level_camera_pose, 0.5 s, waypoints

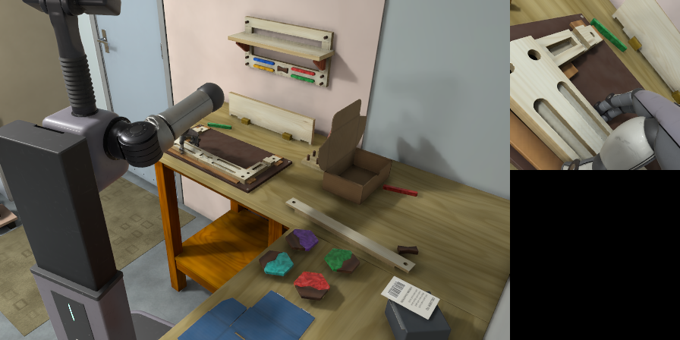R -264 820 1481, -10 100 0, 62 6 79, 53, tips 12 5 105, 20 71 105, 5 70 105, -8 36 46. Base. Camera 1728, 0 53 85, 100 -1 0
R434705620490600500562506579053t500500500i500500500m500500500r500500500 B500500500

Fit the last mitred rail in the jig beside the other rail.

R434705620488599497561510578038t501521498i499490499m500489499
